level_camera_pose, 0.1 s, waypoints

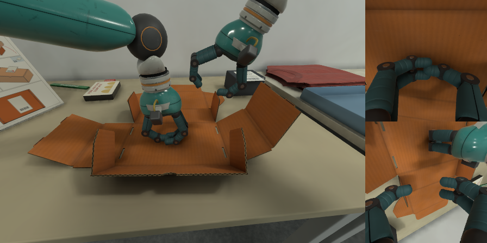R 61 140 338, -43 89 16, -90 -43 0, 44, tips 0 -32 130, 12 29 131, -12 29 131. L -35 260 279, 12 99 -5, -99 12 1, 0, tips 0 5 124, 12 1 127, -12 0 126. Base. Head 0 35. Camera 258, 0 57 82, 100 0 0
R515535334457589516410457500044t500500500i500500500m500500500 L491565320512599495401512501000t500500500i500500500m500500500 B500500500 E500500

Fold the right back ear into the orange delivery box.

R515537343461589524409460499045t500501500 L491569319513599494401513501000t500491496i500506497m500507498 B501500500
